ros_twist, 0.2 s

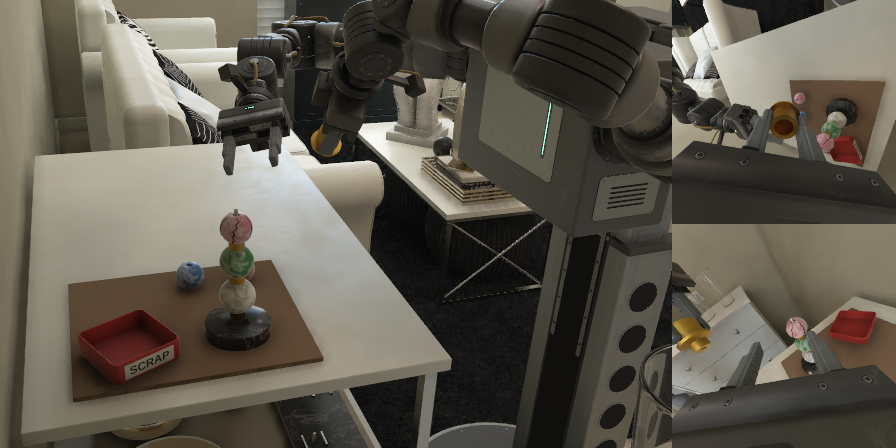R 561 -78 1058, 30 89 -34, 88 -40 -26, 62. L 467 12 1122, 1 -61 -79, 40 73 -56, 33. Base. Camera 852 989 1483, -34 -83 -43, -93 36 4

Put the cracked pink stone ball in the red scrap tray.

right_twist: {linear: {x: 0.062, y: 0.107, z: -0.055}, angular: {x: -1.03, y: 0.15, z: -0.26}}
right_gripper: {position: 0.062}
left_twist: {linear: {x: -0.021, y: 0.087, z: 0.046}, angular: {x: 1.10, y: -0.01, z: -0.10}}
left_gripper: {position: 0.023}
cmd_vel: {linear: {x: 0.000, y: 0.000}, angular: {z: 0.00}}
